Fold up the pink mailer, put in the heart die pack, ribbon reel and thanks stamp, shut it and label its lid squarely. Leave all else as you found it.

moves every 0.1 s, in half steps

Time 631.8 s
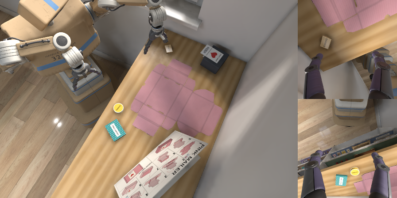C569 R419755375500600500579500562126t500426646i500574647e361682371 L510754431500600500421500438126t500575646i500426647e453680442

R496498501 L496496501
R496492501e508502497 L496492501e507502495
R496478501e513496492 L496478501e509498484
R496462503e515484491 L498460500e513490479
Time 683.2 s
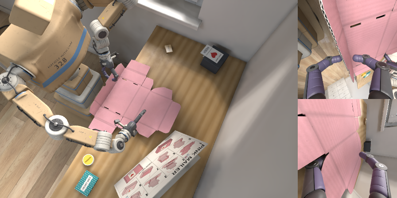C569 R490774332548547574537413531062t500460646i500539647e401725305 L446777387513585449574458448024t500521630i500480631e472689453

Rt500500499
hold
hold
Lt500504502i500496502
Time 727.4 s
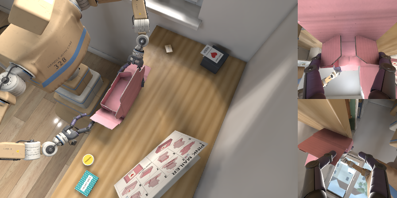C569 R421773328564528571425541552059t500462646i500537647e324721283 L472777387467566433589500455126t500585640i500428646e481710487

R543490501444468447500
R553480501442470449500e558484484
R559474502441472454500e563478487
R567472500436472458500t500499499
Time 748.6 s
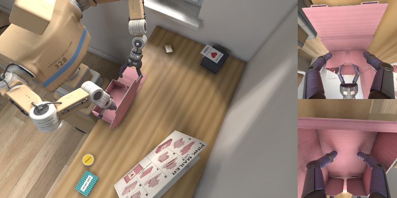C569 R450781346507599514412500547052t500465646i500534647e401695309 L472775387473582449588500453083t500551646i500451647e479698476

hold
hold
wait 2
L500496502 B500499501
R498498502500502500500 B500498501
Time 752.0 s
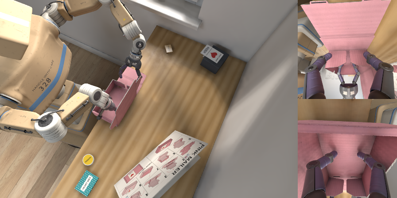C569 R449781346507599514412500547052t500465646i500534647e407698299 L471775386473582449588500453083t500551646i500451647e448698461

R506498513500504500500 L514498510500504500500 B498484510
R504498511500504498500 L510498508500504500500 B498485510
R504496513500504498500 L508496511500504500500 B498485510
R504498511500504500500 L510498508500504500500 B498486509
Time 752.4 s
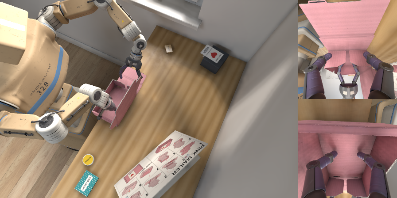C569 R449781345507599514412500547052t500465646i500534647e407698298 L471775386473581449588500453083t500551646i500451647e444698456

R504498510500504500500 L510496508 B498486508
R504498510 L508498509500504500500 B498487508
R502496510500502500500 L507496507 B498488508
R502496510500504500500 L505496505 B499489507
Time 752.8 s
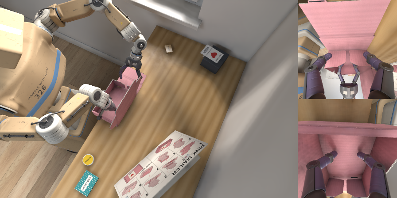C569 R449781345507599514412500547052t500465646i500534647e407698298 L471775386472581449588500453083t500551646i500451647e440698452

R501498508 L505498505500502500500 B499490506
R501498506 L505498505 B499491506
R501498504502502500500 L503498506502502498500 B499492505
R501496506 L501496506502502498500 B499493505
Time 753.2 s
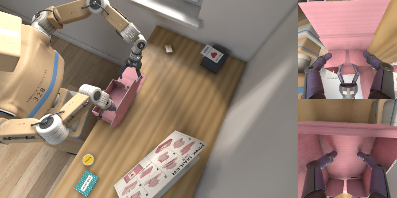C569 R449781345507599514412500547052t500465646i500534647e407699297 L471775386473581449588500453083t500551646i500451647e437698448

R501498504500502500500 L500496502500502500500 B499494504
R498498502 L500496502 B499495503
R498498502 L500498502
B500498501
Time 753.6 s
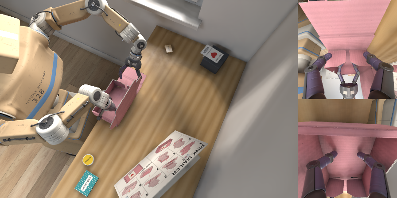C569 R449781345507599514412499547052t500465646i500534647e407699297 L471775386473581449588500453083t500551646i500451647e436698447

hold
hold
hold
hold
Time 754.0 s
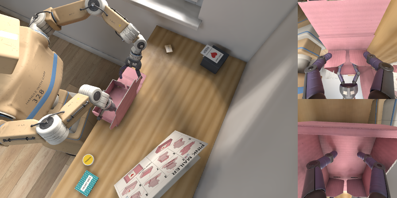C569 R449781345507599514411500547052t500465646i500534647e407699297 L471775386473581449588500453083t500551646i500451647e436698446

R498510502 L475500533484488513500t500497500i500502500
R501520506500500498500 L453504567468474526500t500492500i500508500
R499518508 L443508589459468534500t500494500i500505500
L444508587457468534500i500505500
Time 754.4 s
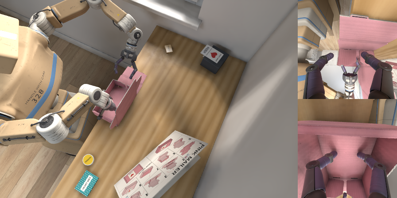C569 R450782346508599513412501547051t500465645i500533645e408700298 L462776398471563428594507468072t500544646i500456647e431706467

L444508585458466536500i500504500
Rt500500501 L446508583458468536500t500494500i500505500
Rt500500501i500501502 L451514569461470533500t500495500i500504500
L457528556463472533500t500499500
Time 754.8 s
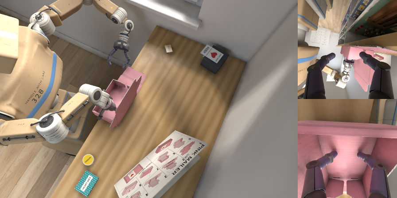C569 R450782346508599513412501547051t500466646i500534645e408700298 L452778413478534408596524486063t500540646i500460647e415721489

Rt500500501i500501503 L473546531471474530500t500495500i500510499
L492556510476478527500t500499500i500501500
Rt500500501i500502503 L510540490487486517500
L523514480t500501500
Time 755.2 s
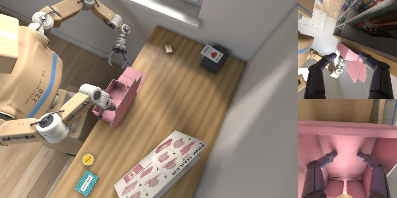C569 R450782346507599514412500547051t500466646i500533646e408700298 L452787414486517403593537493059t500538646i500463646e410734491

L532500476
Ri500502503 L533492478499500496500
L520472484498508468500
L505450491495518438500
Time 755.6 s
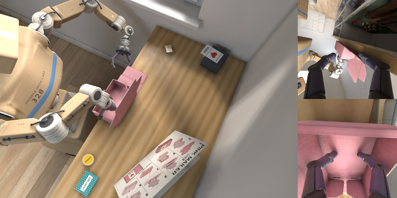C569 R450782346507599514411500547051t500466646i500533646e408700298 L457784411485518403597523490060t500539646i500462647e414735488

Rt500499501i500503503 L503444491494524422500
L504452487494526420500
L509460480494526422500
Rt500499500i500504502 L512466476495526424500
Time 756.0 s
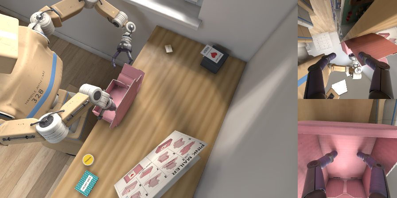C569 R450782346507599514412500547051t500466647i500533647e408700298 L459775408480525405591468472059t500538646i500462647e417726487

L520470466494528422500
L527474459492530420500
L530474452492530422500t500502500
Ri500504502 L531474448495530424500
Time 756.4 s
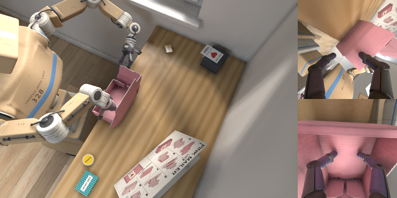C569 R450782346507599514411500547051t500466646i500533646e408700298 L465770400476533409553425459059t500538646i500462647e423719480

Ri500505502 L537474443504528428500t500502501
L540474436512524429500
L538474437516522430500e527440445
L535476443519522434500e518446452
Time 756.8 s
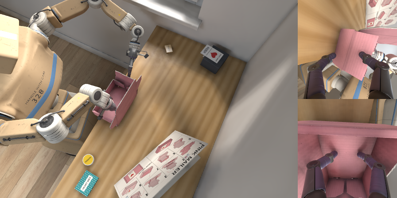C569 R450782346507599514411500547051t500466646i500534646e408700298 L473766388481551416503415447060t500539647i500462647e430708469

L532478450523524435500e514450453
L527478455524522439500t500501500e510456456
L515486471515514459500e505470471
Ri500505503 Le502488487
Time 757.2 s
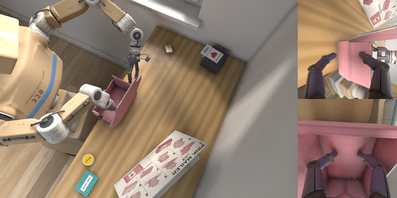C569 R450782346507599514411500547051t500466646i500534646e408700298 L478764381491566425469427439060t500539647i500462647e432700462

L498498498502500498500t500501499
Rt500498501
Ri500506503 L495498497502498498500
L491500483502492489500
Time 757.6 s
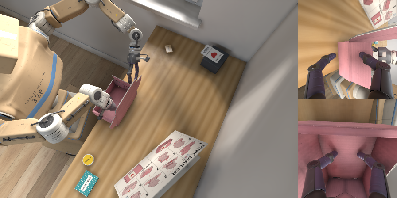C569 R450782346507599514411500547051t500466646i500533647e408700298 L478764381494567426467429438061t500539646i500462647e432699462

Rt500498500 L485504470501486482500e493502517
L479510461500486480500e497516517
Ri500507502 L477516461501486484500t500500501i500501500
L477518463503490485500t500496500i500507499
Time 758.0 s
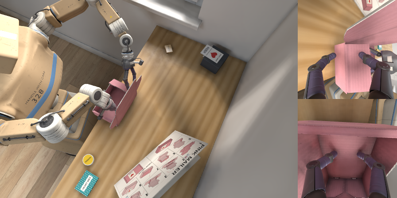C569 R450782346506599514411499546051t500465646i500533646e408700298 L475767374510567427465433434058t500537646i500462647e431700465

L480520469509492484500t500492499i500513498
L483520475517494483500t500485497i500522495
Rt500498501i500507503 L489518482521496482500t500501501i500498501
L492512489514498489500i500492502
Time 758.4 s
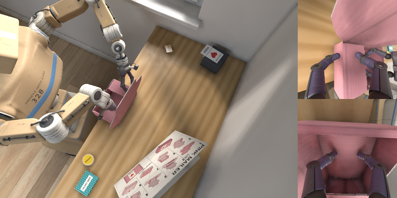C569 R450782346507599514411499547051t500466646i500533646e408700298 L473770370521573435460446426043t500531645i500471645e432698461

Ri500508503 Lt500507502i500490502
L497502496502500500500t500504501i500494501
L498498498t500503501i500498501
Li500501500
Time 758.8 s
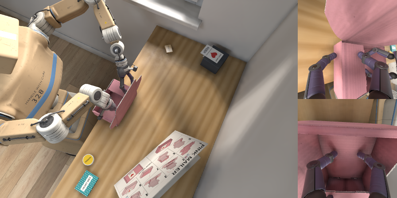C569 R450782346507599514411500547051t500466646i500533646e408700298 L473771369521574436460447425056t500536646i500464647e432697459

Li500502500
hold
Rt500497501i500509503 L498500498502500498500t500496500i500504500
L497502496513500492500t500494499i500508499
L499506496524498484500t500487497i500518496
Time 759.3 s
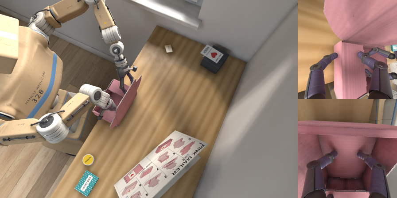C569 R450782346507599514411500547051t500466646i500533647e408700298 L473771369522574437460448425052t500535647i500467647e432696458

Ri500509502 L499508496529498479500t500493498i500509498
L499510496529498479500t500494499i500508499
L497512494531498478500t500495500i500507499
Ri500509502 L499514496531498478500
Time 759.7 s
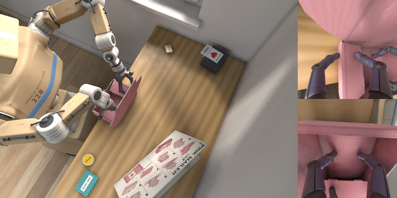C569 R450782346507599514412500547051t500466646i500534646e408700299 L473774369535582455455473415037t500528645i500474646e433690447

Rt500497500i500510502 L499518496531498478500t500496500i500506499
L501522496529498479500e504500430
L504526499521498480500t500497500i500506499e507514448
L507528505511500484500t500496500i500508499
